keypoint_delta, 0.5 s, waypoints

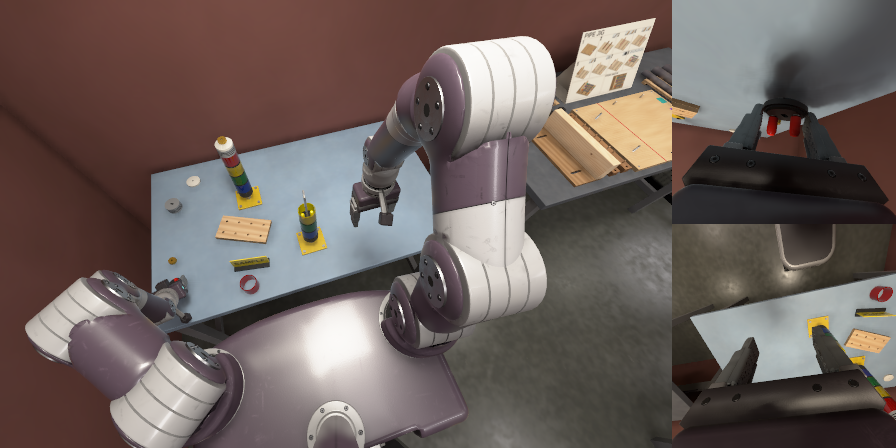R 88 605 368, 0 100 0, -95 0 -30, 76. L -563 960 304, -35 74 58, -86 0 -51, 56. Base. Camera 998, 0 87 49, 100 0 0

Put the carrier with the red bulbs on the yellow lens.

R501500500499500500499500500 L605374547543499540540500495 B500500500
